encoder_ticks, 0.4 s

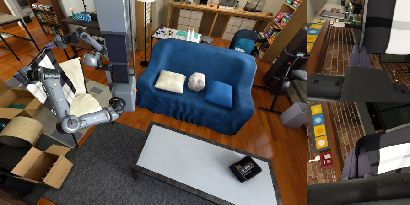R joints 114 46 -55 92 -68 -13 22, 610 -193 782, 89 42 -18, -16 -7 -98, 7. L joints 127 47 -69 97 -71 -17 36, 590 197 783, 94 -26 -21, -20 6 -98, 3. Torso joints 413. Base. Camera -191 889 1310, -6 -67 -74, -100 3 5
3342,2574,1421,3098,1279,1897,2297,7,3488,2578,1262,3150,1235,1859,2452,3,413,0,0,2048

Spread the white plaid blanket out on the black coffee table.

3341,2576,1421,3101,1281,1896,2295,0,3489,2577,1262,3150,1233,1859,2454,1,413,0,0,2166
